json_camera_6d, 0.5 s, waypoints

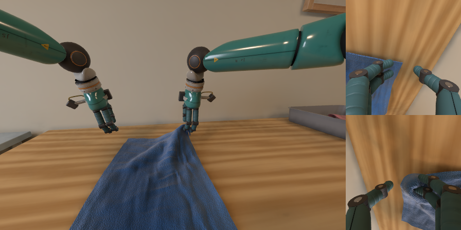R 55 32 489, -10 82 57, 14 58 -80, 43, tips 0 -28 145, 12 36 147, -12 27 146. L -228 34 459, 12 77 62, -33 -56 76, 39, tips 0 28 145, 12 -27 146, -12 -27 147. Base. Head -9 17. Camera 260, 0 -95 -30
{"right": {"position": [0.055, 0.032, 0.489], "rotation": [0.986, -0.002, 0.167, 0.137, 0.578, -0.805], "gripper": 0.043, "thumb": [0.000, -0.028, 0.145], "index": [0.012, 0.036, 0.147], "middle": [-0.012, 0.027, 0.146]}, "left": {"position": [-0.228, 0.034, 0.459], "rotation": [-0.936, 0.296, -0.188, -0.330, -0.560, 0.760], "gripper": 0.039, "thumb": [0.000, 0.028, 0.145], "index": [0.012, -0.027, 0.146], "middle": [-0.012, -0.027, 0.147]}, "base": [0.000, 0.000, 0.000], "head": [-0.148, 0.302]}

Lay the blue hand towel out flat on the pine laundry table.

{"right": {"position": [0.055, 0.032, 0.489], "rotation": [0.986, -0.006, 0.167, 0.139, 0.582, -0.801], "gripper": 0.050, "thumb": [0.000, -0.028, 0.145], "index": [0.012, 0.051, 0.148], "middle": [-0.012, 0.026, 0.147]}, "left": {"position": [-0.228, 0.034, 0.459], "rotation": [-0.936, 0.296, -0.188, -0.330, -0.560, 0.760], "gripper": 0.039, "thumb": [0.000, 0.029, 0.145], "index": [0.012, -0.028, 0.147], "middle": [-0.012, -0.027, 0.146]}, "base": [-0.001, 0.000, 0.000], "head": [-0.147, 0.303]}
